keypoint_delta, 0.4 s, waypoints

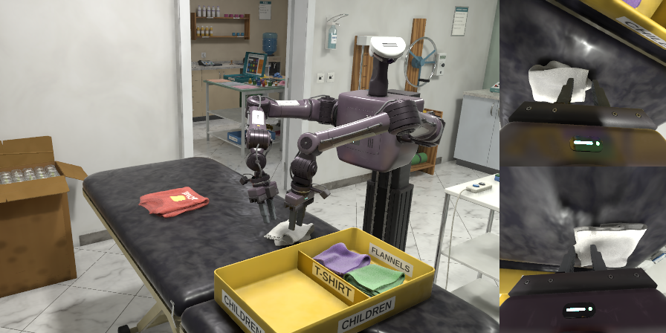R 81 664 1459, 25 95 -21, 64 0 77, 29. L 165 652 1385, -8 99 6, -64 0 -77, 34. Base. Camera 1576, 0 31 95, 100 -2 0

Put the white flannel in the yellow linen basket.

R502552487498499497503499504 L499562497 B500500500
